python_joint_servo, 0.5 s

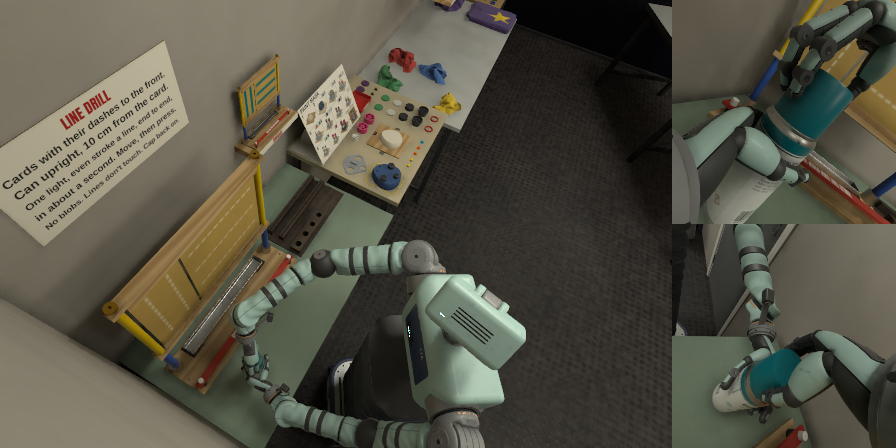R joints 65 23 -56 54 121 -81 -44, 534 -31 190, 0 0 -100, -12 99 0, 50, tips 12 9 105, 19 71 106, 4 72 106. L joints 29 -3 -13 45 129 -37 -25, 538 -53 120, 8 -99 -10, -100 -8 0, 54, tips 13 -6 105, 17 -81 106, 4 -63 105. Torso joints 349. Base. Camera 409 261 1481, -11 -54 -84, -99 4 10
right.servo_j([1.137, 0.408, -0.979, 0.935, 2.107, -1.407, -0.769])
right.gripper.move(0.050)
right.move_thumb(0.012, 0.009, 0.105)
right.move_index(0.019, 0.071, 0.106)
right.move_middle(0.004, 0.072, 0.106)
left.servo_j([0.504, -0.060, -0.226, 0.784, 2.249, -0.638, -0.440])
left.gripper.move(0.054)
left.move_thumb(0.013, -0.006, 0.105)
left.move_index(0.017, -0.081, 0.106)
left.move_middle(0.004, -0.063, 0.105)
torso.move(0.349)
base.move(0.000, 0.000, 0.000)

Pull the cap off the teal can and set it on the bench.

right.servo_j([1.143, 0.415, -0.977, 0.953, 2.111, -1.410, -0.751])
right.gripper.move(0.035)
right.move_thumb(0.015, 0.043, 0.096)
right.move_index(0.018, 0.051, 0.103)
right.move_middle(0.004, 0.060, 0.103)
left.servo_j([0.504, -0.059, -0.230, 0.787, 2.246, -0.637, -0.438])
left.gripper.move(0.039)
left.move_thumb(0.013, -0.030, 0.104)
left.move_index(0.017, -0.066, 0.108)
left.move_middle(0.004, -0.049, 0.100)
